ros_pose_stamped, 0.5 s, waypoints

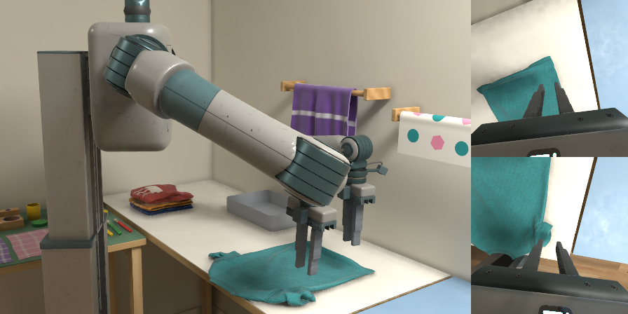R 463 -139 108, -4 6 -100, 49 -87 -7, 34. L 629 35 110, 0 0 -100, 33 -94 0, 28. Base. Camera 193 -1339 631, 8 98 -20, 100 -8 1
right_pose: {position: {x: 0.4634, y: -0.1393, z: 0.1084}, orientation: {x: -0.966, y: -0.255, z: 0.009, w: 0.035}}
right_gripper: {position: 0.0342}
left_pose: {position: {x: 0.6288, y: 0.0349, z: 0.1104}, orientation: {x: 0.986, y: 0.168, z: 0.000, w: 0.002}}
left_gripper: {position: 0.0277}
base: {forward: 0.0000, left: 0.0000, turn_left: 0.000}

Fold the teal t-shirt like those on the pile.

right_pose: {position: {x: 0.4635, y: -0.1389, z: 0.0961}, orientation: {x: -0.966, y: -0.255, z: 0.009, w: 0.035}}
left_pose: {position: {x: 0.6287, y: 0.0353, z: 0.0979}, orientation: {x: 0.986, y: 0.168, z: 0.000, w: 0.002}}
base: {forward: -0.0001, left: -0.0002, turn_left: -0.001}
